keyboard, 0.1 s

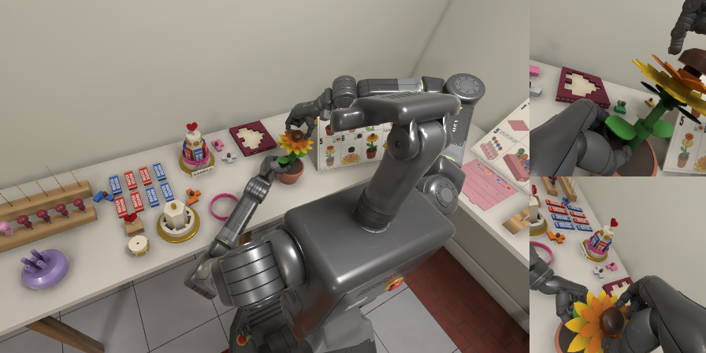R 170 647 748, 0 100 0, -89 0 45, 30, tips 15 15 125, 15 78 126, 6 44 74, -10 40 66, -22 40 59. L 150 807 739, 80 42 43, 46 3 -89, 2, tips 20 -34 124, 18 -59 124, 7 -43 74, -10 -41 65, -21 -40 59. Base. Camera 886, 7 76 64, 100 -8 0

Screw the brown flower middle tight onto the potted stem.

R> x1 L> z5
